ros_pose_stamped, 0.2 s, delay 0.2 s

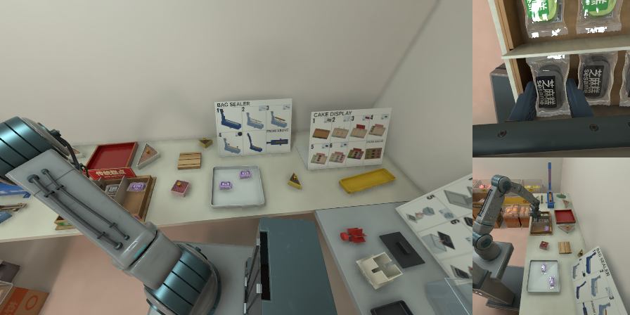R 525 -248 43, -2 8 -100, 16 -98 -9, 37. Base. Head -86 46. Camera -70 69 723, 5 -70 -72, -100 -7 0
pose: {position: {x: 0.5253, y: -0.2476, z: 0.0426}, orientation: {x: -0.996, y: -0.080, z: 0.007, w: 0.043}}
gripper: {position: 0.0372}
base: {forward: 0.0000, left: 0.0000, turn_left: 0.000}
head: {pan: -1.498, tilt: 0.800}

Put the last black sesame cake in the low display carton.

pose: {position: {x: 0.5244, y: -0.2471, z: 0.0229}, orientation: {x: -0.996, y: -0.080, z: 0.005, w: 0.042}}
gripper: {position: 0.0358}
base: {forward: 0.0000, left: -0.0001, turn_left: 0.000}
